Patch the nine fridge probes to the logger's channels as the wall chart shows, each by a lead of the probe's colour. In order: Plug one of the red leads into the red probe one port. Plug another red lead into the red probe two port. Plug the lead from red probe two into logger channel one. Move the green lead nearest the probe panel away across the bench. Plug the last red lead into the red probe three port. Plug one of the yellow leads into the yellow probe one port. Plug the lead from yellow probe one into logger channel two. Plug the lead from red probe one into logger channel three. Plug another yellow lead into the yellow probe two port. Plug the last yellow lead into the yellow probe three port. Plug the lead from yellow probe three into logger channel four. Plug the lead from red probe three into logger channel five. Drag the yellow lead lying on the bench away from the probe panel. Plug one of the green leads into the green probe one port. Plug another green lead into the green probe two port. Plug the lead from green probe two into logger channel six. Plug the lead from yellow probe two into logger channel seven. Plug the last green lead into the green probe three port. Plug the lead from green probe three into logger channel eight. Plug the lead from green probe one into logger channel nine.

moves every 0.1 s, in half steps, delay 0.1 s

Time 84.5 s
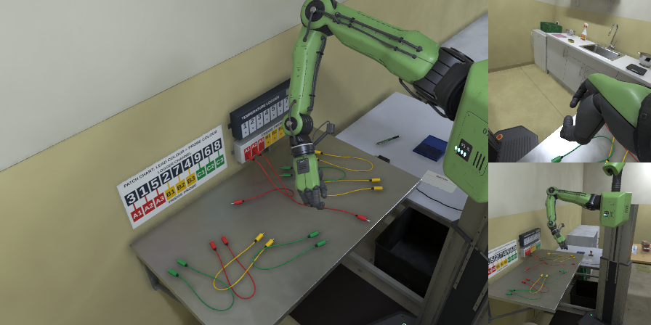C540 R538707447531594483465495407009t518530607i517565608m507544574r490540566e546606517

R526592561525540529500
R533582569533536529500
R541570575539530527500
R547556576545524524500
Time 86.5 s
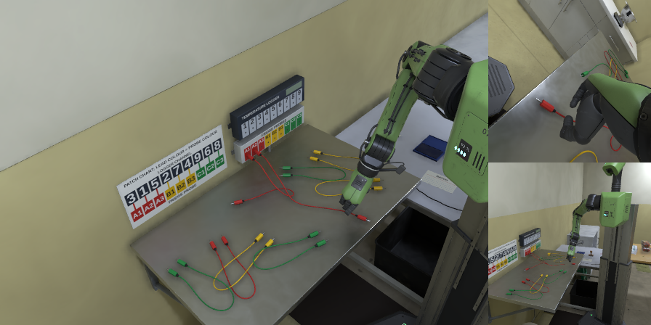C540 R569747479492596525436515425009t518530607i517565608m507544574r490540566e623648527

R519532485481494515500
R510528494486498513500
R502526498492502510500
R502524500498504508500
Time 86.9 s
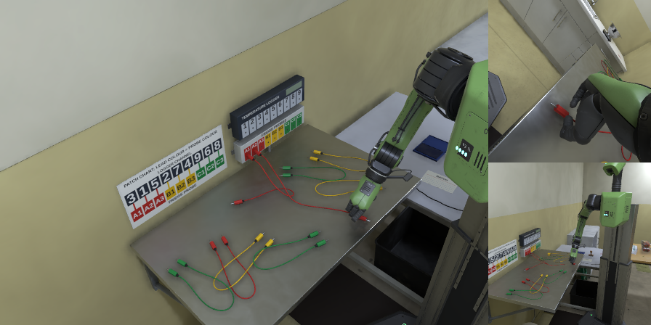C540 R571753477482597515436500423009t518530607i517565608m507544574r490540566e633653521

R502514500
hold
R500500500
Rt500503500i501495500
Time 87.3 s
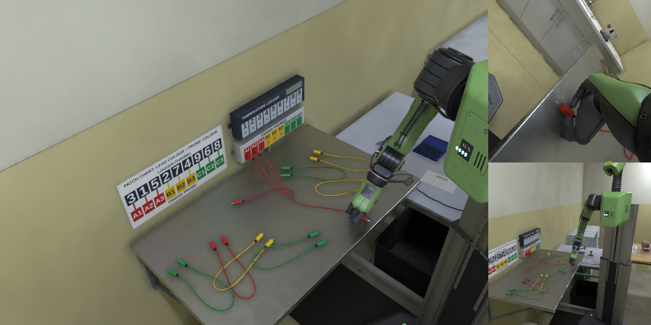C540 R572755477481597515436499423009t518530607i517565608m507544574r490540566e635655519

R500500500t500504500i501494500
Ri501494500
Rt500503499i501494499
Rt500499499i500498499
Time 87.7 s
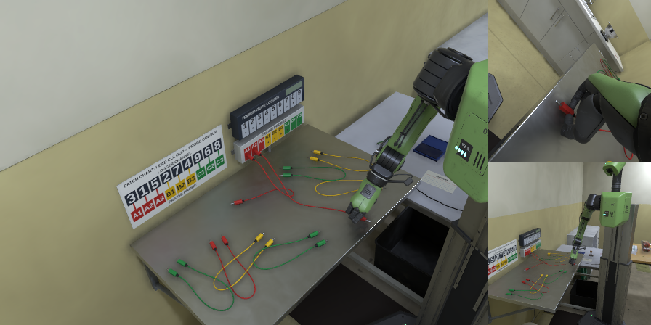C540 R572755477481597515436499423003t518533607i519559609m507544574r490540566e635655519

Rt501503497i501495497m500500498r500500498
Rt501508495i501492494m500500497r500500497
Rt501510495i502491495m500500497r500500497
Rt501510496i502490495m500500497r500500497
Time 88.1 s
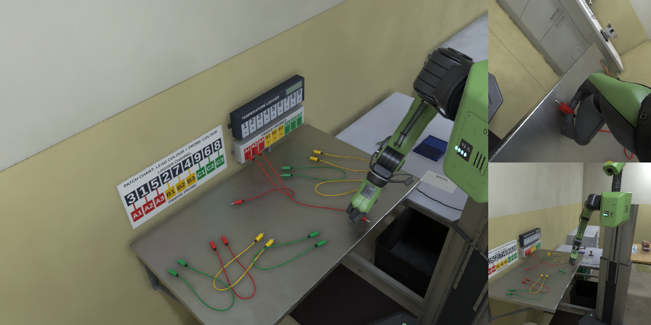C540 R572755477481597515436500423002t518534605i519557607m507544571r490540563e635655519

Rm500500497r500500497
Rm500500497r500500497
Rm500500497r500500497
hold
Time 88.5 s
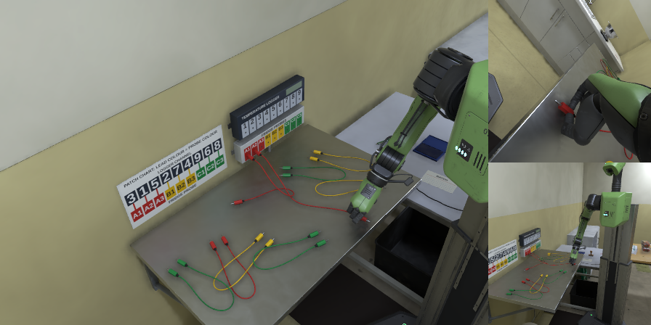C540 R572755477481597515436500423001t518534606i519557608m507544568r490540559e635655519

R498496500t501512494i503487493m500500497r500501498
R492480500504496496500t502520489i504481487m500500497
R482464503508494490500t502522486i505479484r500501499
R460470505498512488500t502524485i505478483m500501498r500501499
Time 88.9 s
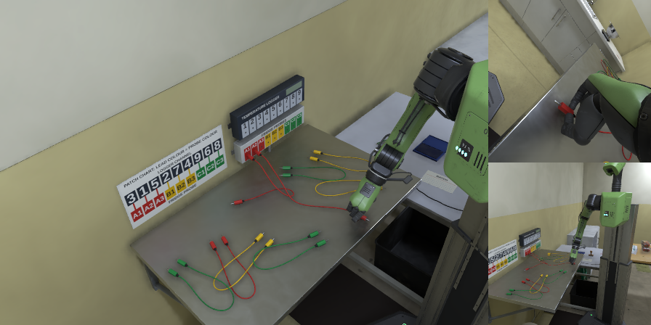C540 R570751477484597517437504422001t518534606i518557608m507544564r490541557e630652523

R440488510485536487500
R430498511482550489500i505477483r499501499
R430500511486554491500t503523485
R430500511488556492500
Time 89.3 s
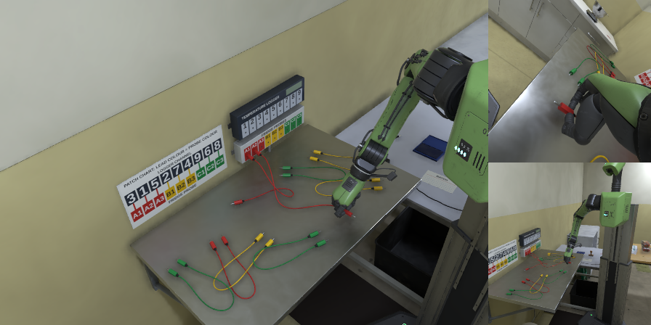C540 R557750479497599510417503445001t517535606i519557609m507545563r489543556e619653526

R432500510488558494500
R430502511486558499500
R430502511486558501500
R430500511484556503500
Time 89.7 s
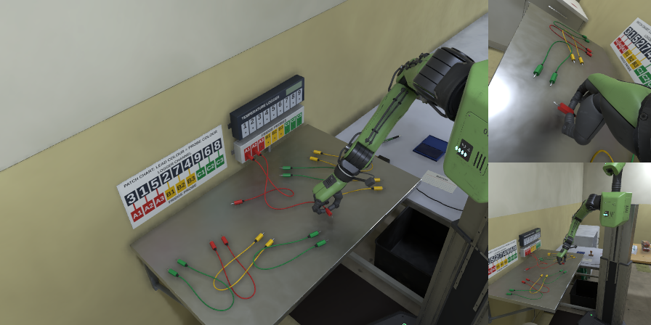C540 R543750481502600500401502484001t518535606i519557609m507545563r489543556e615660524

R430500509484556503500
R430500509484556505500
R430502511486556505500
R438508508488548504500
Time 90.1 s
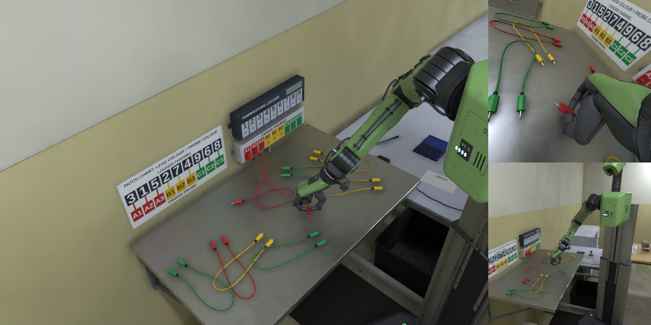C540 R529750483497599488403500524001t518535606i519557609m507545563r489543556e610668519

R450516506490536502500
R470524505494520502500
R486526503i505477481
R496516502
